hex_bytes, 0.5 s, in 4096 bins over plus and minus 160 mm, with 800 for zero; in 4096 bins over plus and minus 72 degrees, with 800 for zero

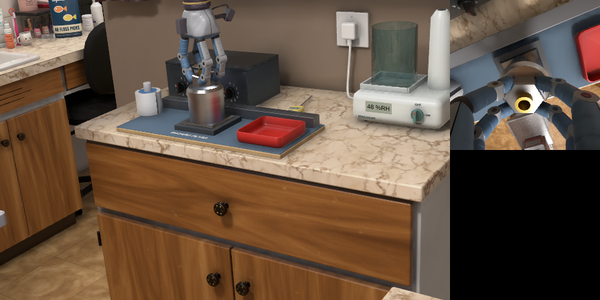R -78 392 1502, 0 100 1, 58 1 -82, 24, tips 19 -20 145, 18 20 145, -18 19 145, -18 -21 145. Camera 517, -3 35 94, 100 8 0

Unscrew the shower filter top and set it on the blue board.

7FF8057FA7FF7F9170EDA800800800800800800800800800800800800
